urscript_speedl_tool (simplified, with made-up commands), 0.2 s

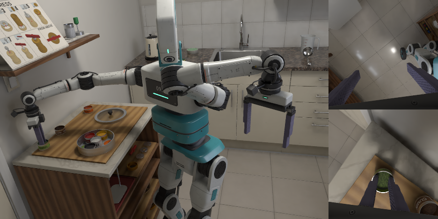R -724 761 1275, 0 100 0, -22 0 98, 27. L 297 523 806, 0 100 0, -69 0 72, 128. Base. Camera 811, -4 44 90, 100 9 0

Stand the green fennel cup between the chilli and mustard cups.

right: speedl(in_tool([-0.047, -0.018, -0.131, 0.00, 0.00, 0.00]), a=5)
right: rq_move(193)
left: speedl(in_tool([0.000, 0.000, 0.000, 0.00, 0.00, 0.00]), a=5)
left: rq_move(0)
set_base([0.000, 0.000, 0.00])
